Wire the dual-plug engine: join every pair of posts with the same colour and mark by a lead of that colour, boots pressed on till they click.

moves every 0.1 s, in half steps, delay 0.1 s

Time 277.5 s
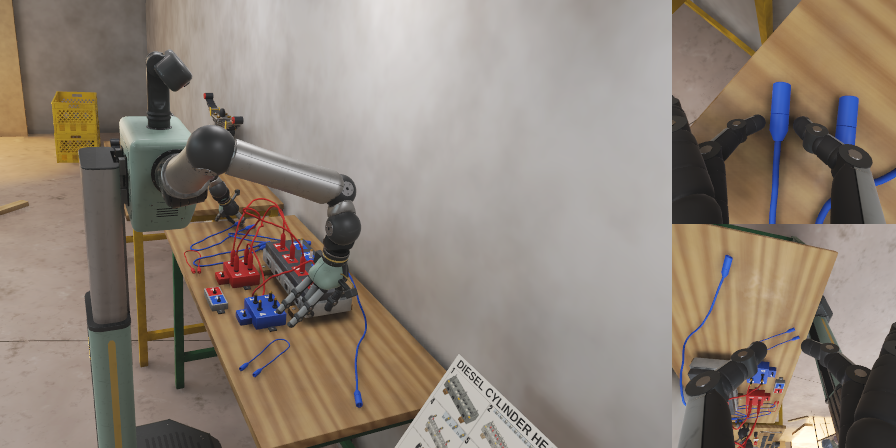C523 R505677539487598516422500438033t500474645i523600631m500525646r477602629e443583523 L411757843530583546586497449026t500518646i523401632m500474646r477397629e349637785

Lt500494499
Lt500494499
hold
Lt500495500
Lt500495500
Lt500495500
Lt500494500
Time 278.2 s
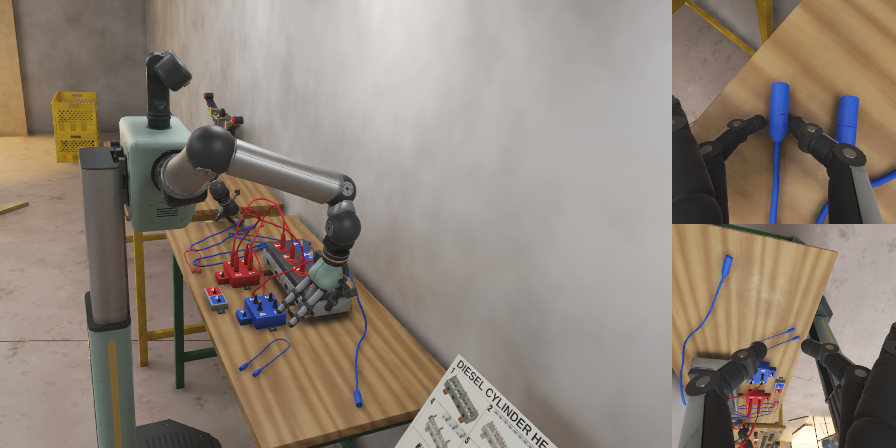C523 R505677539487598516422500438033t500474645i523600631m500525646r477602629e443583523 L411757843530583546586497449022t500513645i523401632m500474647r477397629e349637785

Lt500494499
Lt500491496i500497497m500513497r500501501
Lt500475485i500499499m500538482r500505504
Lt500464473i500502502m500554463r500506505
Lt500462469i500505504m500554457r500506505
Lt500463471i500506504m500554458r500506505
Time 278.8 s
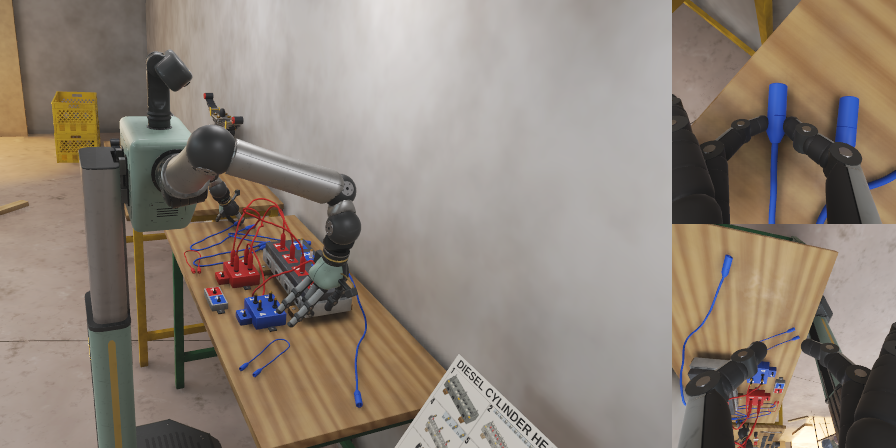C523 R505677539487598516422500438033t500474645i523600631m500525646r477602629e443583523 L411757843530584546586497449011t500507643i523403634m500479645r477400631e349637785

Lt500464472i500506504r500506505
Li500505503r500506505
Li500507504r500506505
hold
L492496498498500499500i500507504r500507505
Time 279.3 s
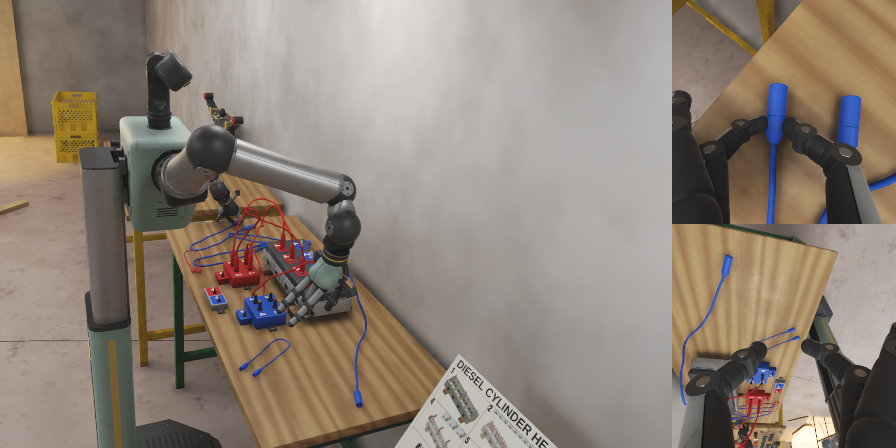C523 R505677539487598516422500438033t500474645i523600631m500525646r477602629e443583523 L411757843529584546586498449010t500506643i523411639m500479645r477402633e349637785

L495472493500498496500i500506503r500509506
L499434488506498489500
L495400479510496485500t500466475i500505502m500553461r500507504
L491382470512496482500t500470480i500505502m500548469r500507504
L491378466514498478500t500469479m500549467r500507504
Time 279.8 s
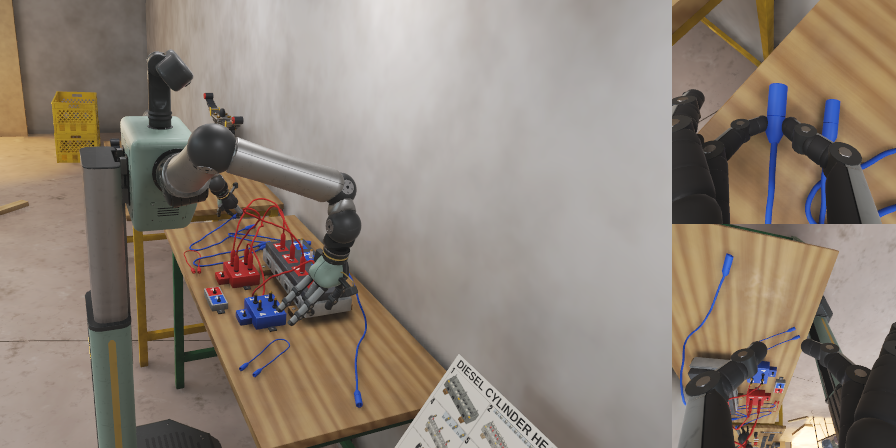C523 R505677540487598516422500438033t500474645i523600631m500525646r477602629e442583523 L410745841533580550587495451010t500506643i523419644m500478645r477412640e336632783

L489382465515500476500t500466475m500553461r500506503
L488386464513500475500t500465473m500554458r500505502
L485386465514500474500
L484384466513502471500r500503501
L484384466512504470500e422486429
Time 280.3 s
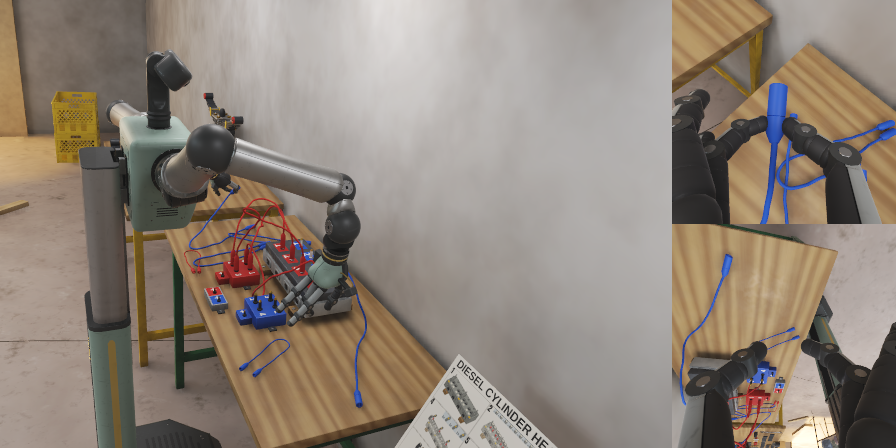C523 R505677539487598516422500438033t500474645i523600631m500525646r477602629e443583523 L408712831548564560585483450010t500506643i523423645m500479645r477421644e309626768

L485382465512504470500e429494426
L488384467509506471500e438492429
L489384469507506470500e450492432
L494382474507508470500e457492436
L495382475506508472500e464498440
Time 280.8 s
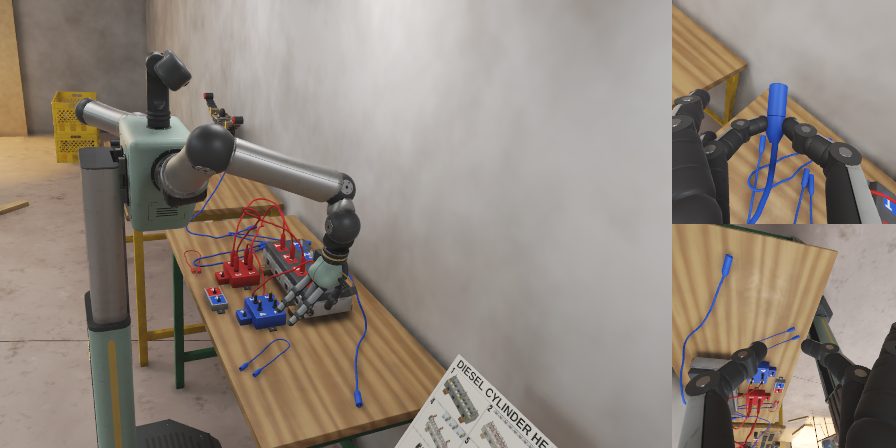C523 R505677539488598516422500438033t500474645i523600631m500525646r477602629e443583523 L405679822565542563576465445010t500506643i523423645m500479645r477422645e291623749

L498382478503508472500e471498448
L501380480501510473500e480496460
L505380482500512475500e486494470
L508382484502512476500e492502480
L514382487502512476500e494516490
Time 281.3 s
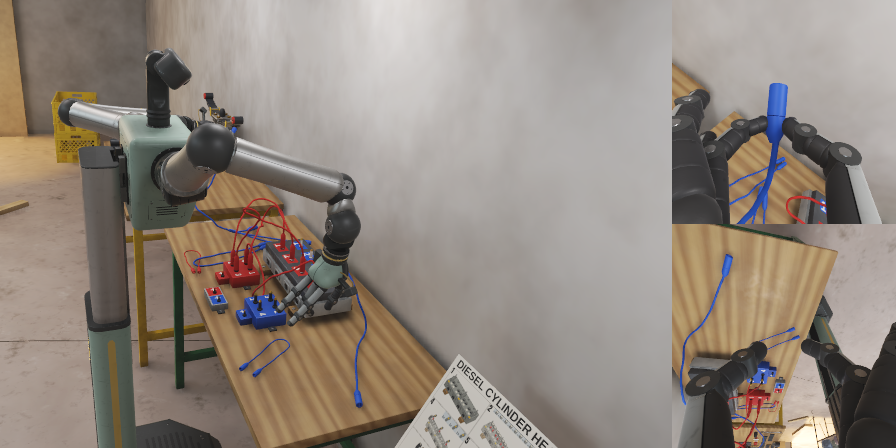C523 R505677539488598516422500438033t500474645i523600631m500525646r477602629e443582523 L405646816579522558560450437010t500506643i523423645m500479645r477422645e284621736

Re497502501 L517380489499512477500e502516505
L519378490498512478500e506504514
L521378491497512480500e512498524
L522382493498512483500
L526382494498514483500
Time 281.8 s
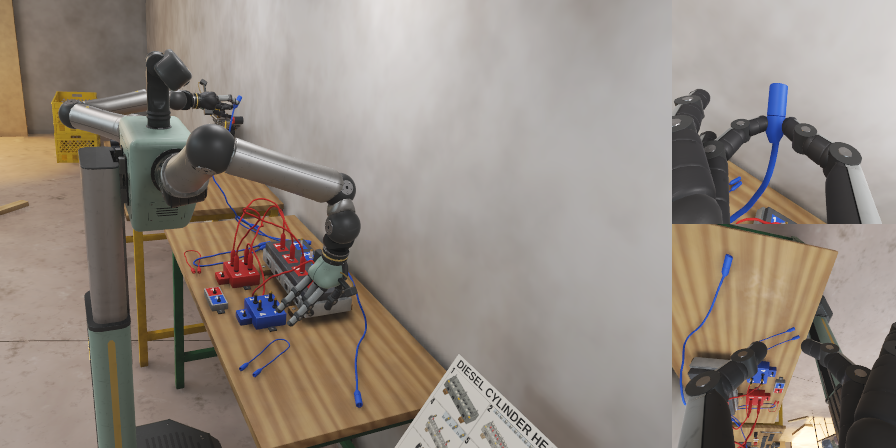C523 R505677539488598516422500438033t500474645i523600631m500525646r477602629e443583523 L411613813587505548541439432010t500506643i523423645m500479645r477422645e285623738

L528382494498514483500
L530382495498514483500
L533382497498514483500
L535382498495514484500
L529398497495512488500
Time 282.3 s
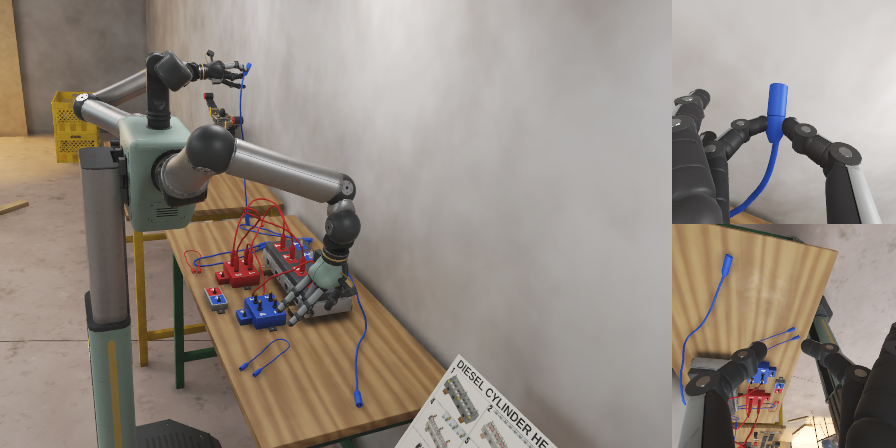C523 R505677539487598516422500438033t500474645i523600631m500525646r477602629e443583523 L419581811593493536522432430010t500506643i523423645m500479645r477422645e293619751

L520428497498508492500
L510458498499504493500
L501482498
hold
hold
